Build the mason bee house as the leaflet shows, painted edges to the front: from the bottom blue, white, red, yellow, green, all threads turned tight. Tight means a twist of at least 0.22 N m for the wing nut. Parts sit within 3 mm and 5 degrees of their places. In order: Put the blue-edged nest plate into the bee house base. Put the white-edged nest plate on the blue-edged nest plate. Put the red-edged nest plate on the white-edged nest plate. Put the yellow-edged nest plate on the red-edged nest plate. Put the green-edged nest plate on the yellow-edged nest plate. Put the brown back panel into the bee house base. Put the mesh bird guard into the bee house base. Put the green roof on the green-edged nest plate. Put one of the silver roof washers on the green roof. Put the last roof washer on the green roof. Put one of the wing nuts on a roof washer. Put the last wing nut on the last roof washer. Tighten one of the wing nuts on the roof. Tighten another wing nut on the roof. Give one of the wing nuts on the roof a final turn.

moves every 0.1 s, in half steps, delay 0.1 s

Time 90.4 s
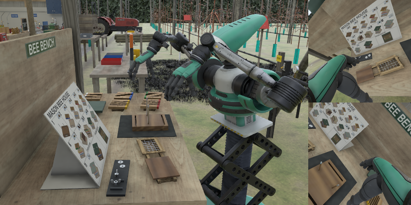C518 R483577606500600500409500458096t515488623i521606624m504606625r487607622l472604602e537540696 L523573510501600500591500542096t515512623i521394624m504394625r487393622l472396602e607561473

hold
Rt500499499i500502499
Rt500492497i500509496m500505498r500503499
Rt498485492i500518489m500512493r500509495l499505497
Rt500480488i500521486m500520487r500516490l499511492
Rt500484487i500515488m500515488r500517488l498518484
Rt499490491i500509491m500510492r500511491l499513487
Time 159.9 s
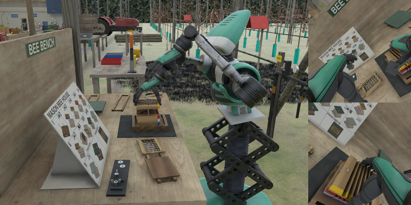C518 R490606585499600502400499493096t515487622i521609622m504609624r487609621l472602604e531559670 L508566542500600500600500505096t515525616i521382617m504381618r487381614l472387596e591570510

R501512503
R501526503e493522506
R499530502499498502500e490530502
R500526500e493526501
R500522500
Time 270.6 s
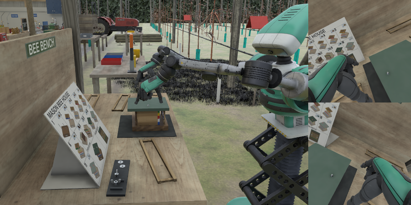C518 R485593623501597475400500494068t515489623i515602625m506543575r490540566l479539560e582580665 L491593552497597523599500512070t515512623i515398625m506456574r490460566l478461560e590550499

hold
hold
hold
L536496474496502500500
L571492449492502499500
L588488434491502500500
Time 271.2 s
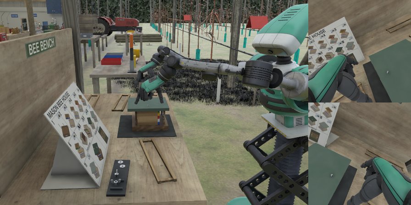C518 R485593623501597475400500494068t515489623i515602625m506543575r490540566l479539560e582580665 L496593549498598521599500512071t515512623i515395624m506456574r490460566l478461560e595548491

L590490435489502500500e562480420
L589492437490502498500e566486426
L589492439488502497500e568494432
L589494439488502497500e571502435
L588490436490502498500e573506440
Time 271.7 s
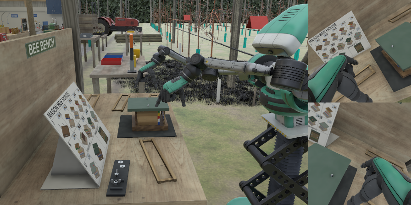C518 R485593623501597475400500494068t515489623i515602625m506543575r490540566l479539560e582580665 L520591532498599512599501510071t515512623i515395624m506456574r490460566l478461560e613546471

L590492435491502496500
L589492437489502495500
L581492442488504497500
L571492449490502498500
R500500500 L557494460493502497500
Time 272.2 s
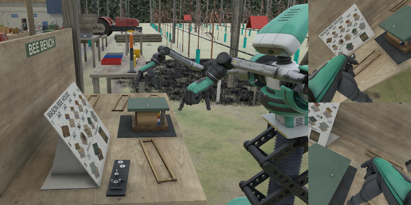C518 R486593623501597475400500494068t515489623i515602625m506543575r490540566l479539560e582580665 L542589515499600503600501508071t515512623i515395624m506456574r490460566l478461560e632552457

L542496470
R500500500 L524498485
L509500495498500499500
hold
L500500500
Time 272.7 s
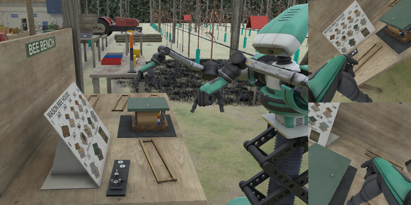C518 R486593623501597475400500494068t515489623i515602625m506543575r490540566l479539560e582580665 L550588510500600500600500507071t515512623i515395624m506456574r490460566l478461560e637555455

hold
B502500500
B506500500
B512500499
B517500499
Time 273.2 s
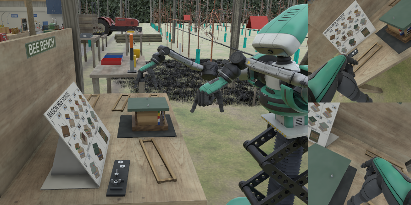C518 R484592623501597475400499494068t515489623i515602625m506543575r490540566l479539560e579580665 L549588510500600500600500507071t515512623i515395624m506456574r490460566l478461560e635555455

B522500499
B526500498
B530500498
B533500498
B535500498
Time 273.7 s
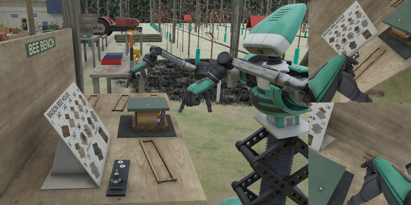C518 R471593623501597475400500495068t515489623i515602625m506543575r490540566l479539560e565580665 L534588510500600500600500506071t515512623i515395624m506456574r490460566l478461560e619555454

B537500498
B538500498
B538500498
B538500497
B537500497
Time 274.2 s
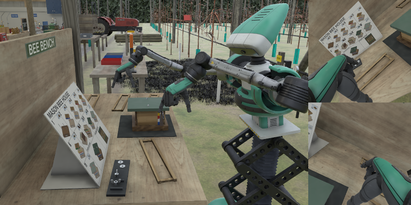C518 R451593623501597475400500496068t515489623i515602625m506543575r490540566l479539560e545580664 L513588509500600500600500506071t515512623i515395624m506456574r490460566l478461560e598555453

L500498500 B534500498
B531500499
B528500498
B525500498
B520500499
